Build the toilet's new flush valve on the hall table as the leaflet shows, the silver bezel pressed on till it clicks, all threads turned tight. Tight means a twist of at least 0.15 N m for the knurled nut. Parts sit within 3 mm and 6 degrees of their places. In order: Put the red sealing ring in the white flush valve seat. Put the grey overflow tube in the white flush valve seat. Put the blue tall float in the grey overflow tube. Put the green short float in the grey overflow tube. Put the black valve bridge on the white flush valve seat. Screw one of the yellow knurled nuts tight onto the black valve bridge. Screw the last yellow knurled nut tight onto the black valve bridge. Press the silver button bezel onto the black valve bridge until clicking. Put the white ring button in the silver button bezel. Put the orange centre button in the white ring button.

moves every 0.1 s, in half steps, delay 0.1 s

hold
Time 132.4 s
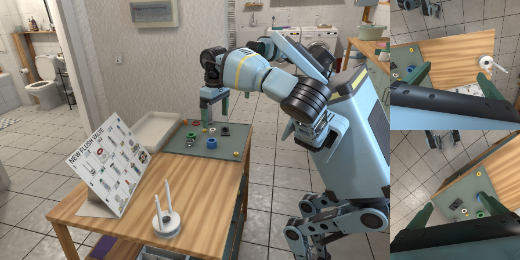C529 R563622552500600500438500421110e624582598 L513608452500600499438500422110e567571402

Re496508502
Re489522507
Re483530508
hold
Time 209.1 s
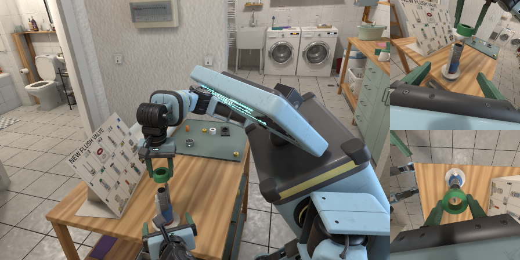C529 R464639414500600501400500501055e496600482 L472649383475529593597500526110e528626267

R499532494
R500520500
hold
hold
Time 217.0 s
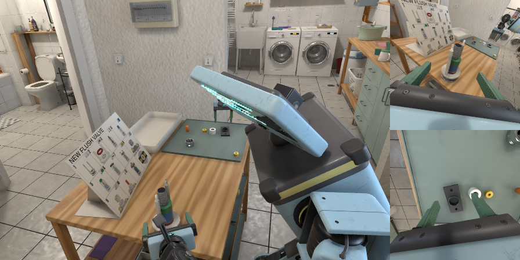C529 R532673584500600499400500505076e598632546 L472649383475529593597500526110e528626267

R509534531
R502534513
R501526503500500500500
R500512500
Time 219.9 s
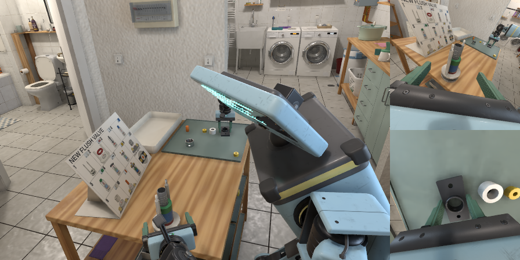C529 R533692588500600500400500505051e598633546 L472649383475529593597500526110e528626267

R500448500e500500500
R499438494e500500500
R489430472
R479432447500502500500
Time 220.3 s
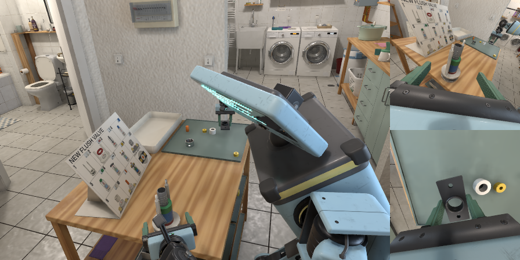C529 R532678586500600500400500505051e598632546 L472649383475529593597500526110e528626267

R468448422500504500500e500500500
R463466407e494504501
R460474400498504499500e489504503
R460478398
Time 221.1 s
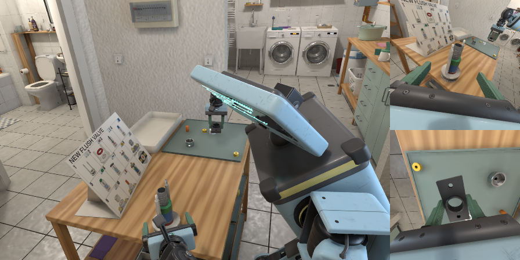C529 R516665545500600501401500510051e591630548 L472649383475529593597500526110e528626267

R460480398e440490510
R460478398497504501500e434486508
R459478399
R459480399498504499500
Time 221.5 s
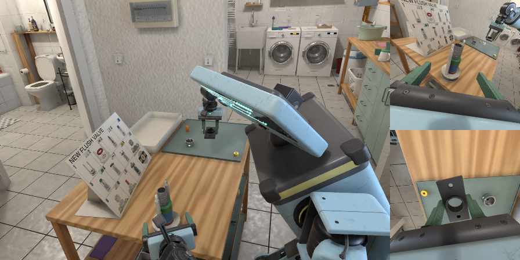C529 R507660523500600500401500513051e577627550 L472649383475529593597500526110e528626267

R460480398500504500500
R460480398500504500500
R461480399e407468483
R460478400497504501500
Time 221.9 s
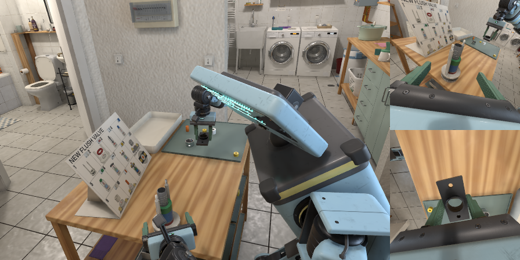C529 R499656501500600501401500516051e556621548 L472649383475529593597500526110e528626267

R460478400
R460480400498504499500
R460478400500504500500e402466449
R460478400500504500500e410464444
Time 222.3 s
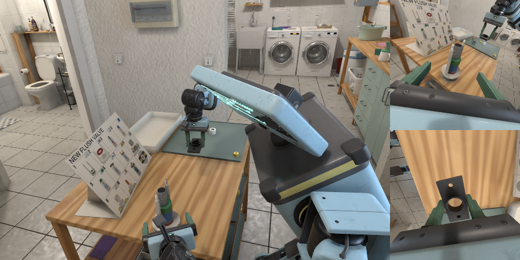C529 R490651479500600501402500519051e535614539 L472649383475529593597500526110e528626267

R461478399e414466438
R461480399497504501500e420470432
R460480400e427470427
R460478400500504500500
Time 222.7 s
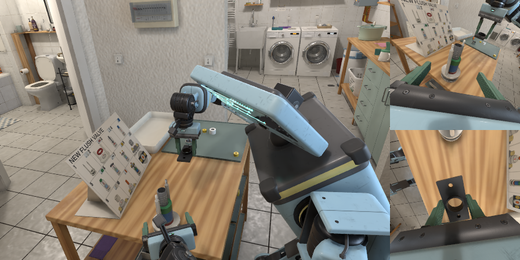C529 R481647457500600500402500522051e517606524 L472649383475529593597500526110e528626267

R460478400
R460478400499504502500
R460480400
R462480401499504502500
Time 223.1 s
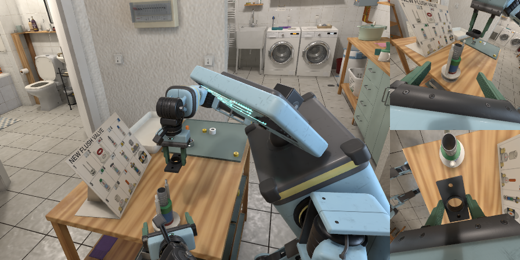C529 R472642435500600500403500524051e504602504 L472649383475529593597500526110e528626267

R463480407e466478406
R465482415500502500500e476480413
R472494431500502500500
R479508450499502502500
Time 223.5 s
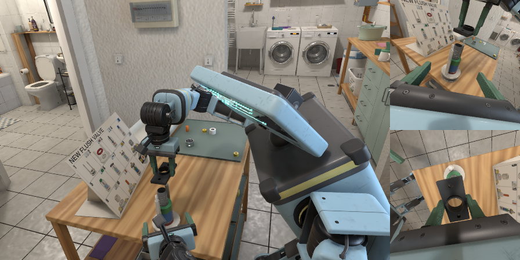C529 R465639417500600501404500526051e498598485 L472649383475529593597500526110e528627267

R486518473
R495524490
R498518499
hold
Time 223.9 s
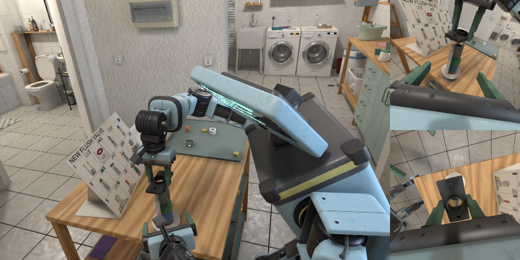C529 R463643413499600500404499527051e496600481 L472649383475529593597500526110e528626267

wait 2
R502502501
R501506503500502500500
R501508503
R501510503
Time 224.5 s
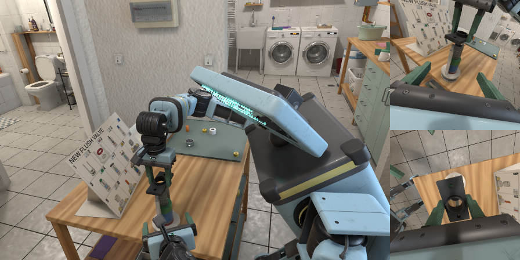C529 R463644413499600500404499528051e496601482 L472649383475529593597500526110e528626267

R500510500
R500510500
R500510500
R500510500
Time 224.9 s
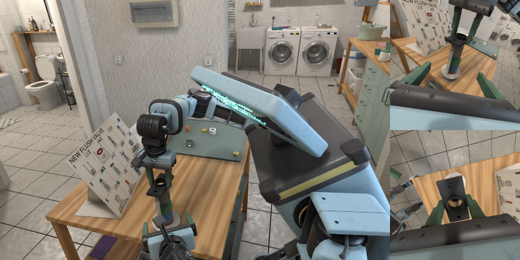C529 R464646413499600500404499528051e496602483 L472649383475529593597500526110e528626267

R500510500
R500512500
R500512500
R500510500
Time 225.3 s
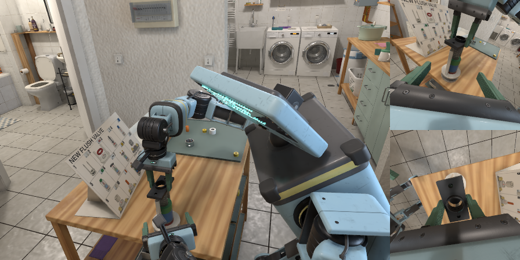C529 R464648413499600500404499528051e496603483 L472649383475529593597500526110e528626267

R500510500
R502510501
R500510500
R499510502
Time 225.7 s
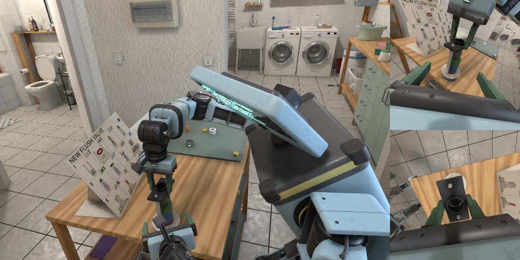C529 R464651413499600500404499528051e495604483 L472649383475529593597500526110e528626267

R499508502
hold
hold
R500504500500502500512
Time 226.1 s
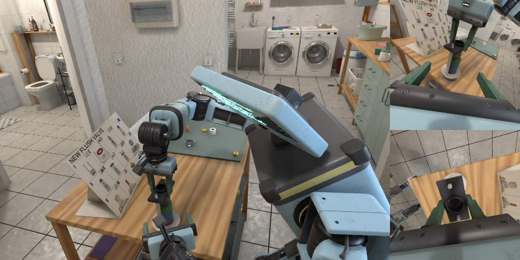C529 R464652413499600500404499528051e495605483 L472649383475529593597500526110e528626267

hold
hold
hold
R500488500 L500506504
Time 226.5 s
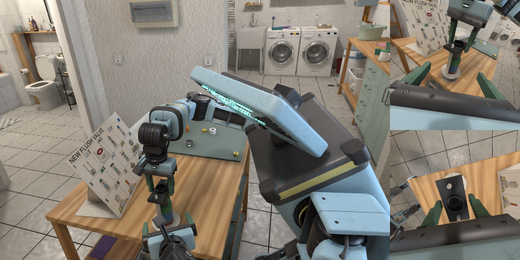C529 R464652413499600501404499529063e495605483 L472649383475529593597500526110e528626267

R500472500500498500500 L497518512
R501454503 L495532520
R503442507501498498500 L493542526
R507448530499494497500 L493554534497500501500
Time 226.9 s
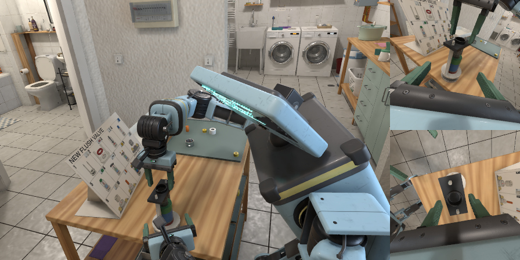C529 R464643414500600501404500527063e496601483 L471656387476529593597500526110e524629270

R513466567500490500500 L493568542
R520490597500486500500e528498588 L491574549498500499500
R524508606500484500500e533512598 L492570547498500499500
R524520606500482500500e539518597 L493560538
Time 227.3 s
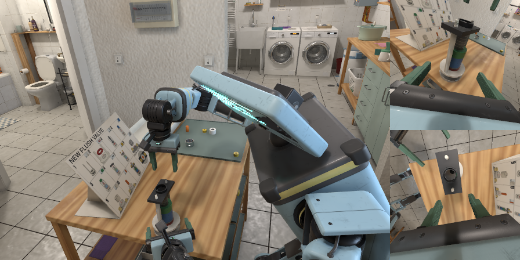C529 R468640432500600500402500518063e502601499 L469670397476530592597500525110e514634278

R524524606500482500500 L494550529
R523522608500484500500 L495538523
R523522608501484498500 L496530518498500499500
R524522606501482498500 L497520512
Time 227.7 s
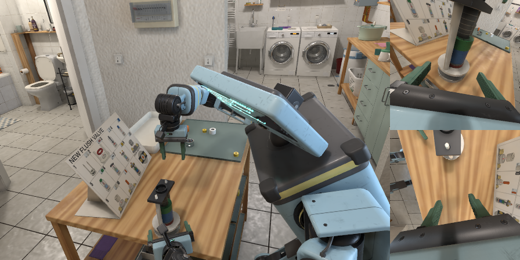C529 R473645456500600500400500505063e513607519 L468679402476530592597500525110e509639283

R524522606500482500500
R524522606502484501500e573522568
R524522606502484501500 L500500500
R522520605500484500500
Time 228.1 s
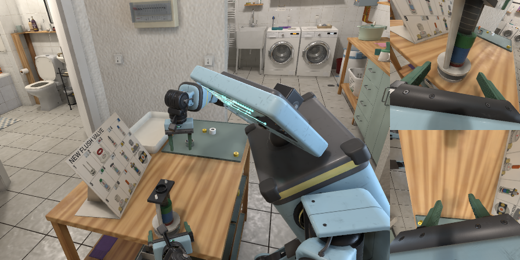C529 R478650479499600500400499492063e528613535 L468680403476531592597500525110e509640284

R522522605501484498500
R523522608503482499500
R523522608502482501500
R522522605500484500500
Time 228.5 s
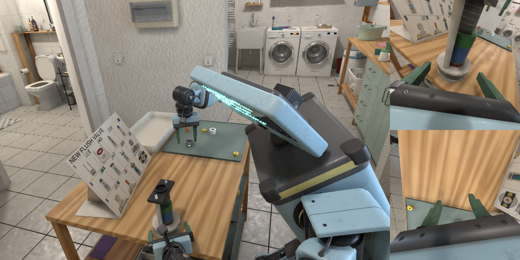C529 R483654502500600500402500478063e545619544 L468680403476531592597500525110e509640284

R522522605500484500500
R523522608502482501500
R523522608502482501500
R524520606500482500500
